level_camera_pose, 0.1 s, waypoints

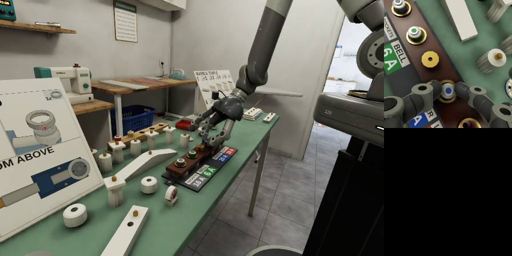R 80 281 659, -51 84 -20, -44 -5 90, 16, tips 0 -20 175, 30 94 177, 0 19 178, -30 94 176. Base. Camera 340, 2 34 94, 100 -7 0
R520570415449584480456495590016t500500500i500500500m500500500r500500500 B500500500

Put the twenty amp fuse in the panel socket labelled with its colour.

R520570415450584479456497590020t500497500m500503500
